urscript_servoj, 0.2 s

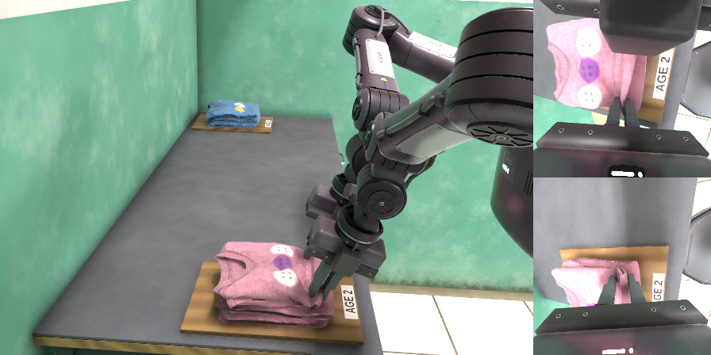R joints 111 24 -112 122 -71 -11 97, 432 -62 847, 35 0 -94, -94 0 -35, 22. L joints 120 27 -122 126 -53 -10 93, 433 50 847, 35 -15 -93, -94 0 -35, 7. Torso joints 619. Base. Camera 497 763 1317, 4 -93 -37, -100 -5 3
servoj([1.9404, 0.4142, -1.9490, 2.1309, -1.2464, -0.1883, 1.6873]) # right
rq_move(204) # right
servoj([2.0934, 0.4632, -2.1342, 2.1944, -0.9274, -0.1676, 1.6292]) # left
rq_move(239) # left
set_torso([0.619])
set_base([0.000, 0.000, 0.0000])

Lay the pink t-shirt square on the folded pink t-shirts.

servoj([1.9384, 0.4225, -1.9385, 2.1255, -1.2492, -0.1485, 1.6753]) # right
servoj([2.0926, 0.4733, -2.1277, 2.1953, -0.9287, -0.1379, 1.6276]) # left
rq_move(204) # left
set_base([0.000, 0.000, 0.0003])
